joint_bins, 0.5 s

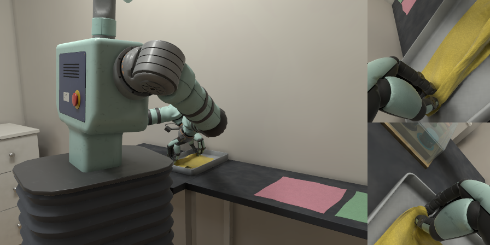R joints 64 -5 -65 55 93 -64 -26, 380 213 22, 0 0 -100, -22 98 0, 0, tips 19 41 101, 17 51 105, 4 33 102. L joints 30 38 -16 79 93 -80 -38, 528 261 22, 13 4 -99, -37 93 -1, 0, tips 11 -40 101, 18 -47 106, 3 -45 105. Torso joints 285. Base. Camera -338 -905 429, 56 81 -18, 82 -57 -2

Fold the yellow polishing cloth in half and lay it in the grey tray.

128 128 128 128 128 128 128 53 126 109 133 129 138 131 127 145 131 127 128 129 129 128 129 127 58 127 149 133 129 111 132 128 115 130 128 128 128 128
